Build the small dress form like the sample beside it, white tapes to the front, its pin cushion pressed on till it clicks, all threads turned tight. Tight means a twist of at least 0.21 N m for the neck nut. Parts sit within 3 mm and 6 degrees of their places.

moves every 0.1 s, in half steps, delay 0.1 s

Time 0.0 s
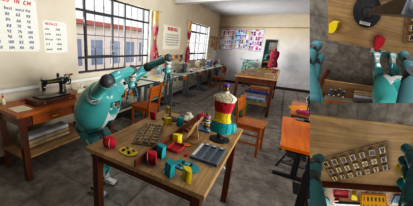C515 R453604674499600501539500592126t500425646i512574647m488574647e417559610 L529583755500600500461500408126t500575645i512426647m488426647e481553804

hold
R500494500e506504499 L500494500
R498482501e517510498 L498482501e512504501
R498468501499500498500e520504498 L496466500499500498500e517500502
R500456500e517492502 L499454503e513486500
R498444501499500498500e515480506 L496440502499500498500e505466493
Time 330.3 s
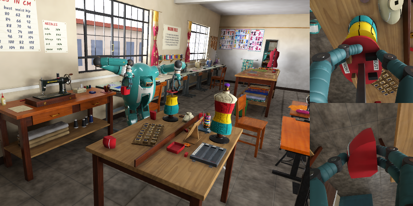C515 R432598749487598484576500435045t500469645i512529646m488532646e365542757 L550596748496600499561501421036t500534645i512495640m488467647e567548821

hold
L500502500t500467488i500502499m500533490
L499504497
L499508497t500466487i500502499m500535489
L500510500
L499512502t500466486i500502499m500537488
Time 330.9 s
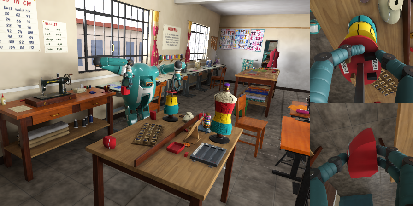C515 R432598749487598484576500435045t500469645i512529646m488532646e365542757 L550596747496600499561501421034t500532645i512498639m488465648e567548820

L500510500
L500510500
L499510502
L499510502
L500510500
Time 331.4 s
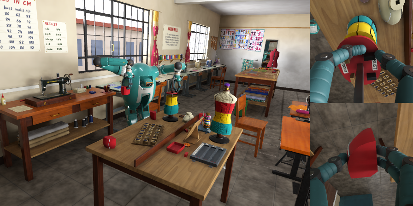C515 R432598749487598484576500435045t500469645i512529646m488532646e365542757 L551599747496600499561501421033t500532645i512499639m488464648e568550821

L500512500
L500512500
L500510500
L500508500
L500510500
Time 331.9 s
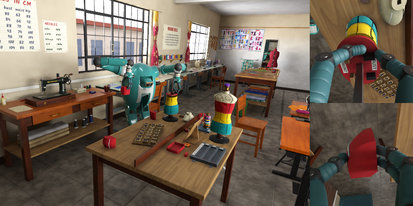C515 R432598749487598484576500435045t500469645i512529646m488532646e365542757 L551602747496600499561502421032t500531645i512499639m488464648e568552820

L500510500
L500510500
L500510500
L500510500
L500510500
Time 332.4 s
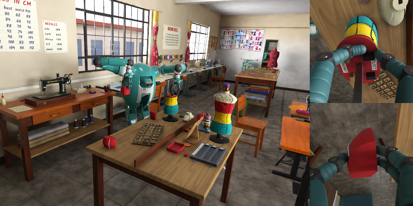C515 R432598749487598484576500435045t500469645i512529646m488532646e365542757 L551605747496600499561501421032t500531645i512499639m488464648e569553820

L500508500
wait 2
Lt500476492m500529493
Lt500493498m500509499
Lt500501500i500499500m500499500
Lt500503500i500497500m500498500
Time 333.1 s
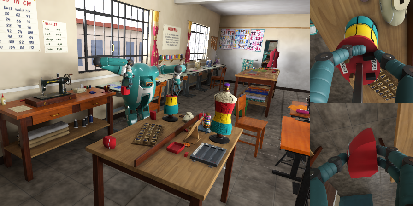C515 R432598749487598484576500435045t500469645i512529646m488532646e365542757 L551607747496600499561502421033t500531645i512499639m488462648e569554820

Lt500504500i500496501m500497500
Lt500505500i500493501m500496500
Lt500509501i500475506m500490500
Lt500506501i500469507m500489499
Li500473506m500490499
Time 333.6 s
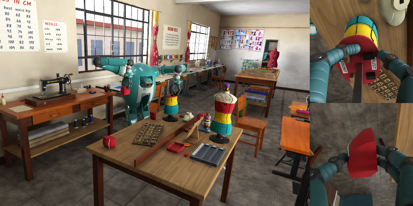C515 R432598749487598484576500435045t500469645i512529646m488532646e365542757 L551607747496600499561502421051t500539645i512484642m488456648e569554820

Li500483502m500496499
Lm500504500
Li500494500m500508500
R504498501 Lm500509500
R521496504
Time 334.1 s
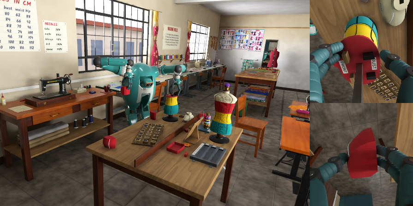C515 R432598749487598484576500435045t500469645i512529646m488532646e365542757 L551607747496600499561501421065t500541646i512461646m488455647e569554820

R544492510500502500500 L502496501
R572486514 L503482502m500502500
R593482519500504500500 L507466504
R609480524 L516458513
R618478525501504498500e633482456 L524460525500494500500t500499500i500501500
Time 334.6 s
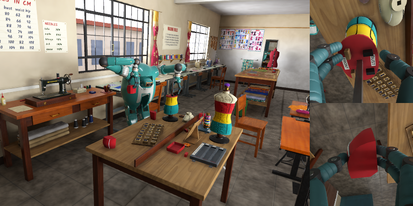C515 R450595753486598485575500434045t500469645i512529646m488532646e381540747 L551602748496600499561501421063t500541646i512460646m488460647e569552821

R619476526501504498500e633478473 L531468552500478500500t500499500m500501500
R619478526500504500500e631478486 L532480579500458500500t500499500
R618478525500504500500 L526494601501438498500t500501500
R618478525501504498500 L520502614503424499500t500501500e560484602
R617478527 L518504618503418499500e551482608
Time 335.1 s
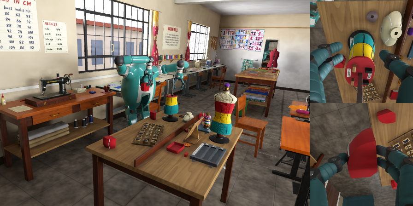C515 R482589759485598486572501431045t500469645i512529646m488532646e418535740 L559596767498600497586500448062t500540646i512460646m488460647e581548836

R618478525498502499500 L519504620503416499500e541484611
R616480524498504499500e607472545 L519504620502416501500e531486612
R618482521501504498500e602472556 L519504620503416502500e523486614
R620482518501504498500 L517504619503418502500
R619486512499504497500 L516502616502418501500
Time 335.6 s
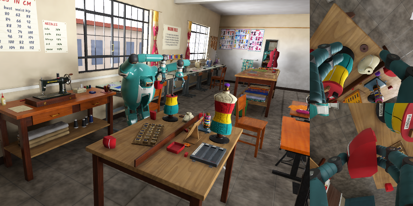C515 R514583766485598487570502428045t500469645i512529646m488532646e449530750 L564597800500600497597501524063t500541646i512460646m488460647e591543867

R614498501499506497500 L517506615503418502500
R608504490 L518504613503420502500
R583512476500504500500 L517502605503426502500
R559518465 L515502594502434501500
R532522459 L510502572503450499500
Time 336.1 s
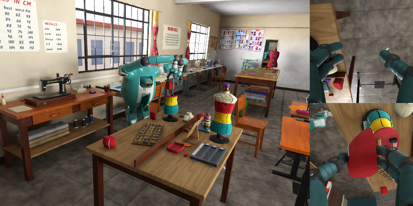C515 R542584764484598489566502425045t500469645i512529646m488532646e475536767 L568598830500600499557501582063t500541646i512460646m488460647e589542900

R511518462 L507502548502466501500
R499510476 L503500521502484501500
R499504490
hold
L501500498500500500500
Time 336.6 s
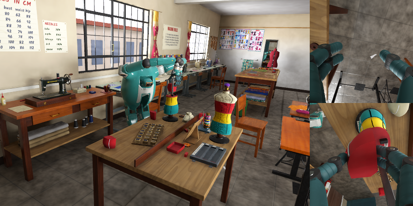C515 R544588758485598488566502425045t500469645i512529646m488532646e479540770 L569598839500600500538500593063t500541646i512460646m488460647e584543912

hold
R498502496 L500500500
R498504492
R499504490
R501504491
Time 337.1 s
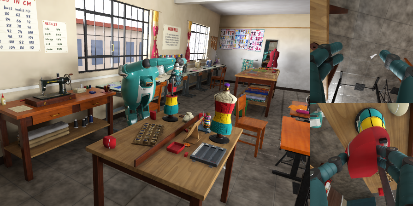C515 R544588757485598488566501425045t500469645i512529646m488532646e479541770 L570598839500600500538500593063t500541646i512460646m488460647e584543912

R501506491501502503500
R501506491
R500504493
R498504492
R499506494
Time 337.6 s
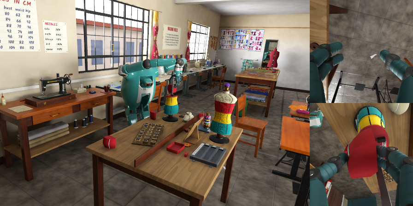C515 R544590754483598489566503425045t500469645i512529646m488532646e480542771 L570598839500600500538500593063t500541646i512460646m488460647e584543912

R501510496
R501510498
R500510500
R500510500
R500510500
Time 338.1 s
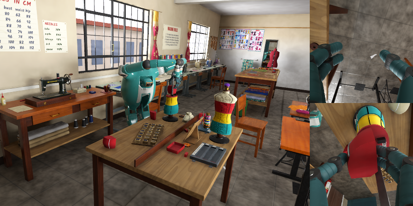C515 R544592754483598489566503425045t500469645i512529646m488532646e480543770 L570598839500600500538500593063t500541646i512460646m488460647e584543912

R500510500
R500510500
R500510500
R500508500e502498501
R500500500
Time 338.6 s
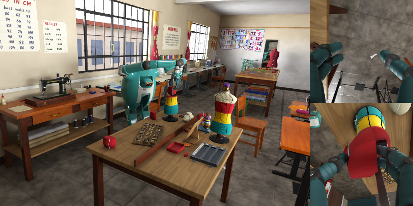C515 R544595754483598489566502425045t500469645i512529646m488532646e480545769 L570598839500600500538500593063t500541646i512461646m488460647e584543912

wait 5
Rt500514497i500490497m500487497
Rt500506499i500495499m500494499
Rt500499500i500501500m500501500
Rt500499500i500502500m500502500
Rt500498500i500503500m500503500
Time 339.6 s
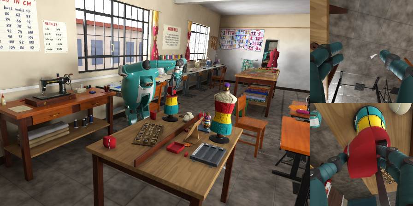C515 R544595754483598489566503425048t500467645i512530646m488533646e480544769 L570598839500600500538500593063t500541646i512460646m488460647e584543912

Rt500497500i500504500m500504500
Rt500493500i500507500m500506500
Rt500494500m500504500
Rt500496500i500505500
hold
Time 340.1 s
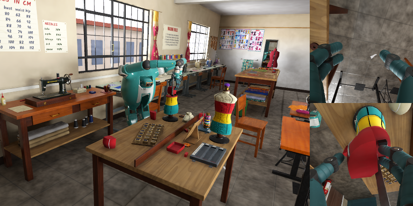C515 R544595754483598489566502425060t500461645i512537646m488538646e480544769 L570598839500600500538500593063t500541646i512460646m488460647e584543912

hold
R503486502
R506468506t500499500i500502500m500502500
R504452519500502500500t500496500i500504500m500504500
R499444531502506501500
R491430547501512498500
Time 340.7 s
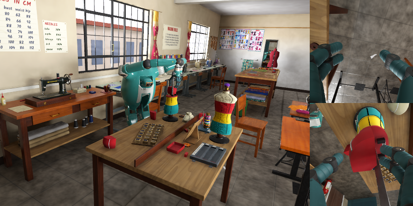C515 R545589755483598489565503424064t500459645i512540646m488540646e481542772 L570598839500600500538500593063t500541646i512460646m488460647e584543912

R483420565502516497500
R477412574502518497500
R477410578502520497500e481438526
R470412578502524497500e470426528
R457416575502526497500e462428518
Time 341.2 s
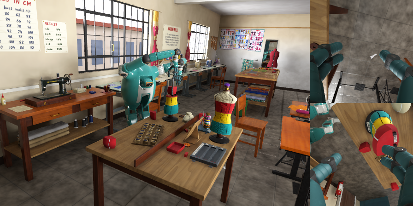C515 R541567772485599493554502416069t500456645i512542646m488542646e478529777 L570598839500600500538500593063t500541646i512460646m488460647e584543912

R436438556503528495500e438440481
R415460535503530495500e413452450
R399490507503530495500e399466431
R391518483503528495500e388480423
R393540465503524495500
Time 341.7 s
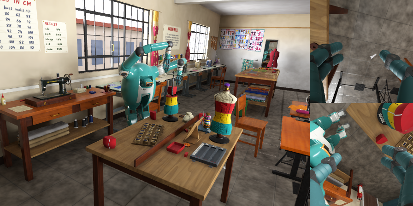C515 R522553785488599497530501405069t500456645i512542646m488542646e459513770 L570598839500600500538500593063t500541646i512460646m488460647e584543912

R396552455502522497500
R398552454499520497500
R400552455499520497500
R400554455502520497500e387524464
R400554455502520497500
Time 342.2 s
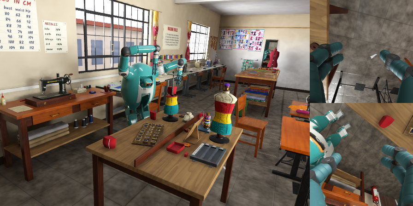C515 R494565775492600500509501400069t500456645i512542646m488542646e427516752 L570598839500600500538500593063t500541646i512460646m488460647e584543912

R400552455499518497500
R398552454499520497500
R400552455499520497500
R398552454499520497500
R400552455499520497500
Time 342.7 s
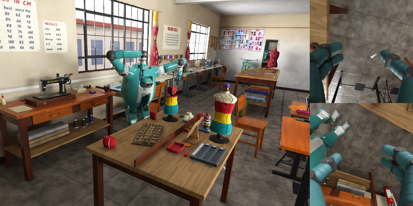C515 R466580762496600501490501400069t500456645i512542646m488542646e395526748 L570598839500600500538500593063t500541646i512460646m488460647e584543912

R402552456499520497500
R405550459498518499500
R410546462498516499500
R426538467498514499500
R448526477498510499500
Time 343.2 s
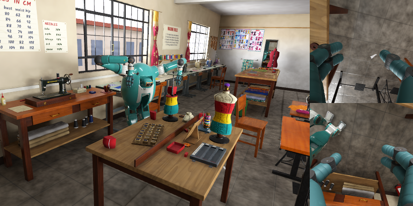C515 R440594751499600501473501404069t500456645i512542646m488542646e366539758 L570598839500600500538500593063t500541646i512460646m488460647e584543912

R470516487498506499500
hold
hold
hold
hold
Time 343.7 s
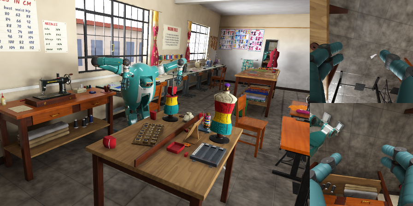C515 R432598748500600500468500405069t500456645i512542646m488542646e359542763 L570598839500600500538500593063t500541646i512460646m488460647e584543912

hold
B500499501
B501496502
R498500499 B502493503
B502490505
B502487506
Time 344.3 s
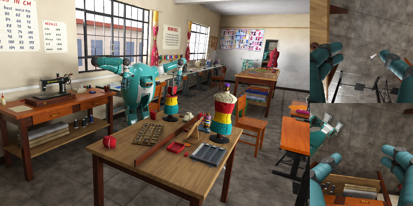C515 R432597747500600500469500405069t500456645i512542646m488542646e359542762 L569598838500600500537500593063t500541646i512461646m488460647e583543912

B503485508
B504482509
B505480510
B505477511
B505475513
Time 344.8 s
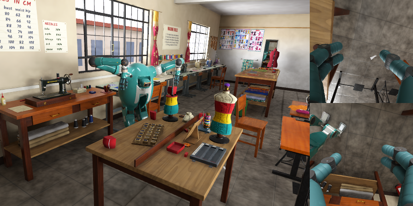C515 R429597739500600500472500404069t500456645i512542646m488542646e355542752 L563598835500600500534500594063t500541646i512461646m488460647e575543909

B506473514
R500500500 B506471514
B507470515
B507468516
B508466517
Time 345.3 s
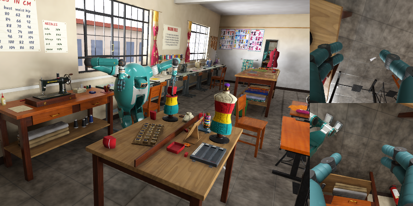C515 R424597726500600500477500403069t500456645i512542646m488542646e350542735 L553598829500600500529500596063t500541646i512460646m488460647e561543904

B508464518
B508463519
B508462519
B509462519
B509462520
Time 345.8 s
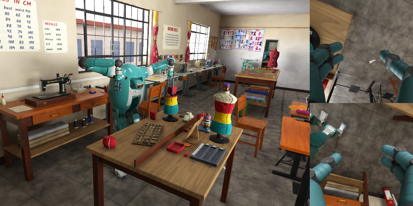C515 R420597710500600500483500401069t500456645i512542646m488542646e345542713 L541598821500600500523500597063t500541646i512461646m488460647e543543896

B509461520
B509460520
B509460520
B508461520
B508461520
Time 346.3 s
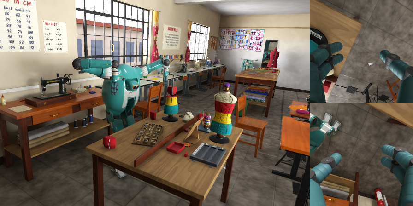C515 R416597691500600500491500400069t500456645i512542646m488542646e341542689 L528598811500600500515500599063t500541646i512460646m488460647e525543886

B509462519
B509463518
B508464518
B508464518
B507466517
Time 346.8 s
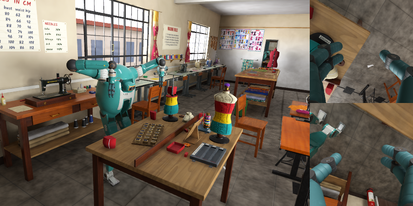C515 R414598672500600500498500400069t500456645i512542646m488542646e339542665 L517598800500600500508500600063t500541646i512461646m488460647e509543875

B507468516
B507470515
B506471514
B506473514
B505476513
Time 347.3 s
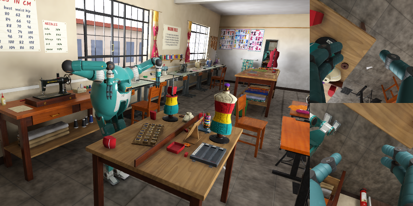C515 R413597657500600500504500400069t500456645i512542646m488542646e339542645 L508598791500600500502500600063t500541646i512460646m488460647e495543865

B505478511
B504480509
B504483508
B503486508
B502489506
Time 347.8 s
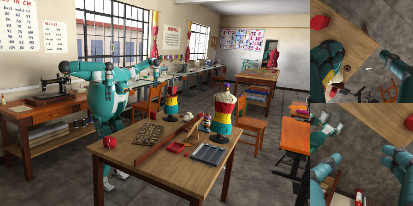C515 R412597646500600500508500400069t500456645i512542646m488542646e339542632 L502598784500600500498500600063t500541646i512460646m488460647e487543857

B502491504
B501494503
hold
hold
hold
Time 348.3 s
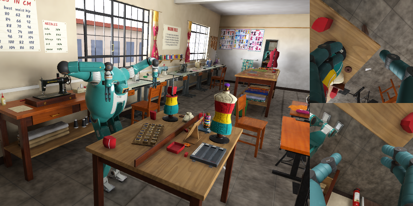C515 R412598642500600500510500400069t500456645i512542646m488542646e339542627 L500598782500600500496500600063t500541646i512460646m488460647e483543855

hold
hold
hold
R504512483499506503500
R510526463499514503500
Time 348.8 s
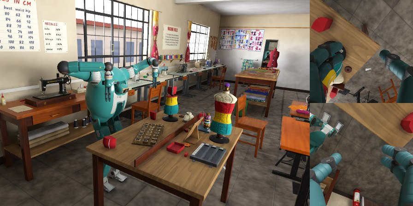C515 R412597643500600500510500400069t500456645i512542646m488542646e339542627 L500598782500600500496500600063t500541646i512460646m488460647e483543855

R518546439500522504500
R523558420500528507500
R525568409501532509500
R528572402501534509500
R529572399499536510500
